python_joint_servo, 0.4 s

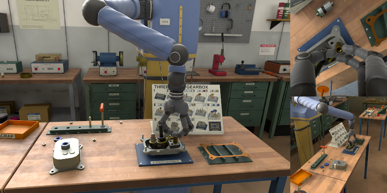R joints 86 24 -111 89 -65 -4 98, 793 -75 88, 3 3 -100, 54 84 4, 5, tips 0 -17 159, 15 18 161, -15 3 157. Torso joints 919. Base. Camera 1659 -273 552, -95 6 -31, 6 100 2
arm.servo_j([1.502, 0.419, -1.935, 1.560, -1.140, -0.075, 1.712])
arm.gripper.move(0.005)
arm.move_thumb(0.000, -0.017, 0.159)
arm.move_index(0.015, 0.018, 0.161)
arm.move_middle(-0.015, 0.003, 0.157)
torso.move(0.919)
base.move(0.000, 0.000, 0.000)

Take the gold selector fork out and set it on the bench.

arm.servo_j([1.501, 0.417, -1.935, 1.555, -1.140, -0.074, 1.710])
arm.gripper.move(0.021)
arm.move_thumb(0.000, -0.023, 0.159)
arm.move_index(0.015, 0.024, 0.161)
arm.move_middle(-0.015, 0.017, 0.159)
